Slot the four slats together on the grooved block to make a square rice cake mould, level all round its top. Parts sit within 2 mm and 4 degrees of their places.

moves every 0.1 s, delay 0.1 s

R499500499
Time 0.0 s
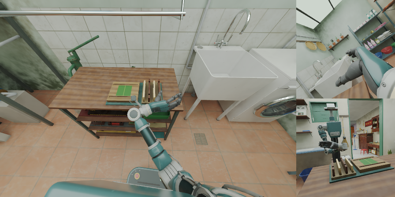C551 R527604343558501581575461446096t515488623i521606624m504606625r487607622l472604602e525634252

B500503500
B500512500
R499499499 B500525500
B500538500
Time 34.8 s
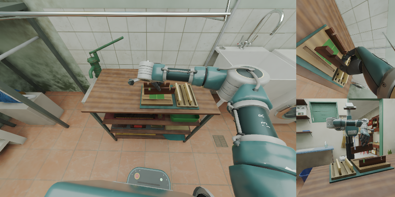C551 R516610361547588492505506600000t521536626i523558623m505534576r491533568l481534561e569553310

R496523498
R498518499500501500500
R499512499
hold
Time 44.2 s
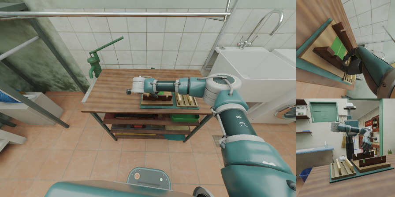C551 R514627360552585491515501599000t520536626i523558623m505534576r491533568l481534561e561563312

R500501499
R500500499
R500499499501500499500
R499499499501501498500
R499500499502501497500
hold
R500500499501500498500
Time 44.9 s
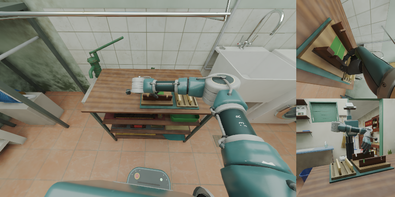C551 R514627360553584492516499599000t521536626i523558623m505534576r491533568l481534561e560563312

hold
hold
hold
hold
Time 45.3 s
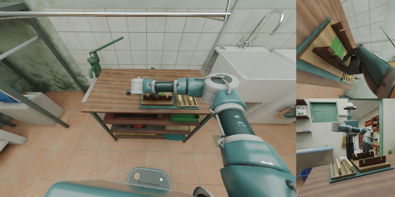C551 R514627360555583493516498599000t521536626i523558623m505534576r491533568l481534561e560563312

hold
R500499499502500499500
R500498498504500497500
hold
R500500499502501498500
R500502499
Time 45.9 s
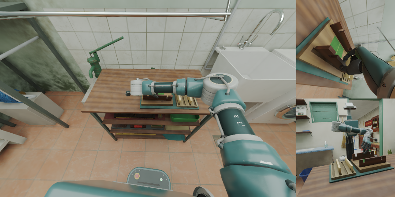C551 R514626360557582496516495599000t521536626i523558623m505534576r491533568l481534561e559563312

R500504499
R500504499
R500506499
hold
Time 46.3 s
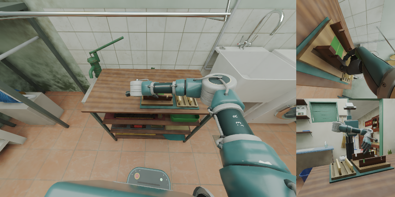C551 R514627360557582496516493598000t521536626i523558623m505534576r491533568l481534561e558564313

hold
hold
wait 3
R501502498
R501501498
